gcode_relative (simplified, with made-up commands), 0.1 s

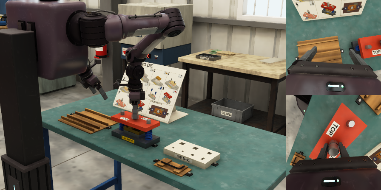R 403 -116 122, 0 -1 -100, 78 62 -1, 36. L 412 134 170, 49 -13 -86, -26 -97 0, 110. Base. Camera -762 -1142 724, 73 61 -31, 64 -76 0

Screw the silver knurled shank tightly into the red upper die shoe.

T1 G91 G1 X0.0 Y0.0 Z0.0 A0.0 B0.0 C0.0 S0.3
